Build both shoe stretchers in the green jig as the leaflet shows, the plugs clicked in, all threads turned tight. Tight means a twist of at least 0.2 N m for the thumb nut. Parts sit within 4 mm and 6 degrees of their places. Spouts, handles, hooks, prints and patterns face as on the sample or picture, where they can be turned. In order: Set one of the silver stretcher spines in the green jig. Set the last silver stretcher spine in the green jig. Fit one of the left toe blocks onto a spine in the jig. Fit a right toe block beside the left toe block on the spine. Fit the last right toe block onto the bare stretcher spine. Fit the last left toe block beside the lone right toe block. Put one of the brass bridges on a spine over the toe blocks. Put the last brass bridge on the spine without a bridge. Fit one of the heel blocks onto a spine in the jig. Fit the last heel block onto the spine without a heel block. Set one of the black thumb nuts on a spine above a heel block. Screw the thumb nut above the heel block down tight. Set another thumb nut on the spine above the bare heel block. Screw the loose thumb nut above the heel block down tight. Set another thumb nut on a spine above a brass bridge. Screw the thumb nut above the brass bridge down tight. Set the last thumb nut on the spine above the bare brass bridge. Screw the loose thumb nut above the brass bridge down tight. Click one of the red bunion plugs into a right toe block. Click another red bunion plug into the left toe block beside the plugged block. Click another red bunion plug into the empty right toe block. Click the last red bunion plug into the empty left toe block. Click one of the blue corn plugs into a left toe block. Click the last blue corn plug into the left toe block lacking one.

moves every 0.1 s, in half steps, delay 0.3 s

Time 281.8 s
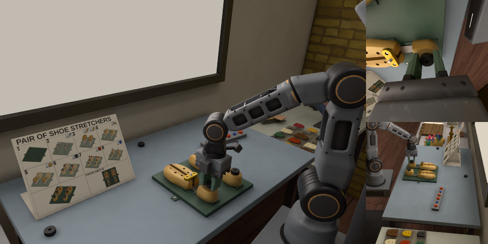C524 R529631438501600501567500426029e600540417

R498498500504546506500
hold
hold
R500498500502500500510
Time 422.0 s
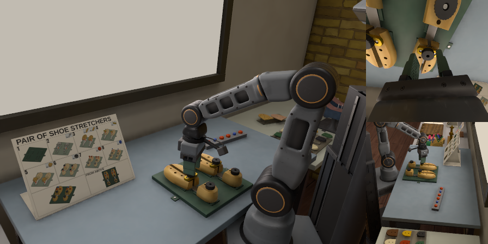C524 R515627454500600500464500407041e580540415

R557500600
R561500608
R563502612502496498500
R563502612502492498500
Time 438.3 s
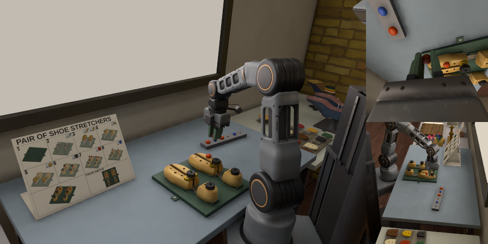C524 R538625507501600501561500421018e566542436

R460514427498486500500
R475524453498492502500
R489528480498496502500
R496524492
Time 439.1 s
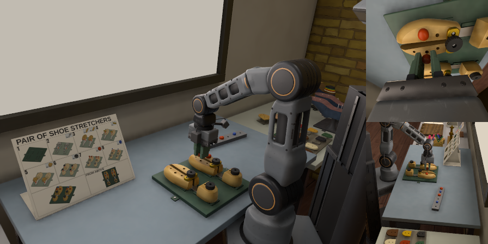C524 R525630482501600499571499430018e570540422

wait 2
R500506498
R500510498
R500510500
R500506500
R500506500
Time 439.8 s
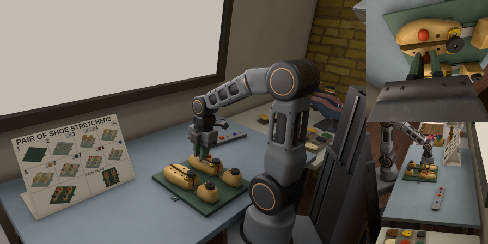C524 R525631481501600499571499430018e570540423

R500508500
R500508500
R500508500
R500506500
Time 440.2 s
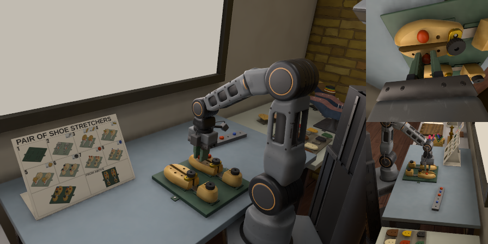C524 R525633481501600500571499430018e569540423

hold
hold
R500508500
R500516500
R500520500
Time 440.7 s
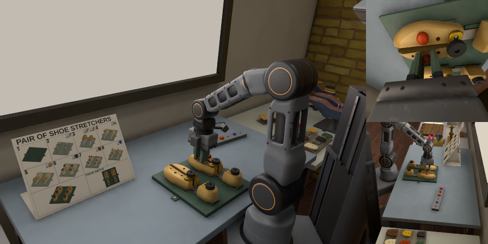C524 R525634481501600500571499430018e569540424

R500524500
R500524500
R502528500
R502530498
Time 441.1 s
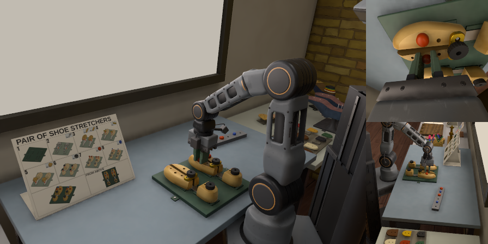C524 R525635481500600500571499430018e568540424

hold
R502522498
R502512498
R502506498
R502502498
R502500498
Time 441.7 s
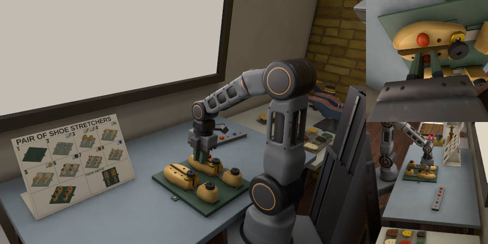C524 R525635482500600500571500430018e568540425

hold
hold
R500500498500500498510
hold
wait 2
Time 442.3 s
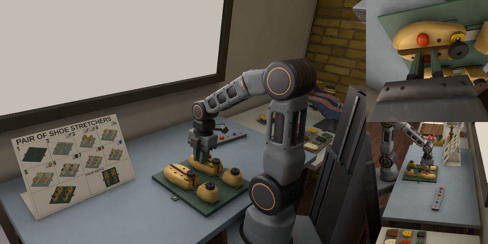C524 R525635482500600500571500430018e569540424

hold
hold
hold
hold
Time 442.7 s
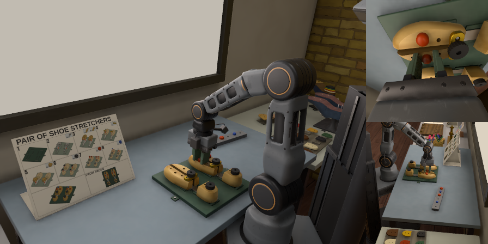C524 R525635481501600500571499430028e568540424

R500486500
R502470502500500500513
R504460508
R509460520500504500500
R521472549500508500500
R534488579500512500500
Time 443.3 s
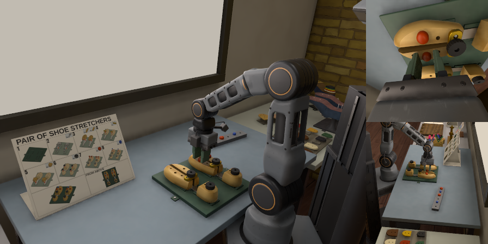C524 R525632481501600500571499430028e569540423

R545500603500514500500
R553502615500514500500
R555502624500512500500
R555502626500510500500
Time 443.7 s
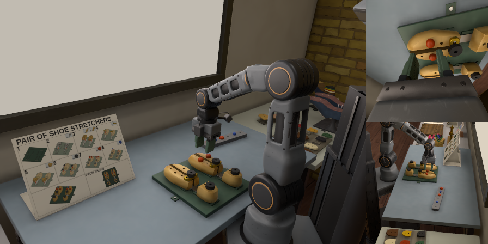C524 R529626491501600500567499426041e569540425

R555502624
R557502624502504498500
R553504617
R547508607
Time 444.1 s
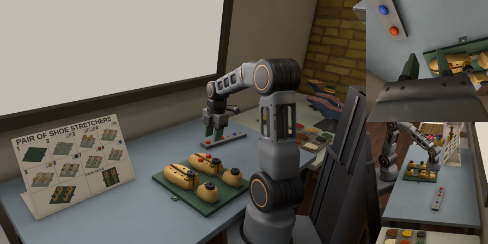C524 R540627515500600499561499420041e565543442

R534528579
R519544549
R507542522
R502528506
